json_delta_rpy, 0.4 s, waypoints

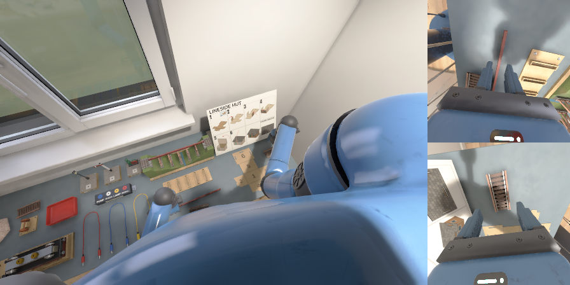R 380 -506 82, 0 1 -100, -100 -8 0, 74. L 273 108 50, 0 0 -100, 100 2 0, 28. Base. Camera 91 -24 919, 45 -18 -87, -36 -93 0

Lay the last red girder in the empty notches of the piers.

{"right": {"position": {"x": -5.3, "y": -17.9, "z": -32.6}, "rotation": {"roll": -0.5, "pitch": 0.0, "yaw": 0.2}}, "left": {"position": {"x": 0.1, "y": 0.0, "z": -0.1}, "rotation": {"roll": -0.1, "pitch": -0.1, "yaw": 0.0}, "grip": 0.31}, "base": {"forward": -0.1, "left": -0.1, "turn_left": 0.0}}
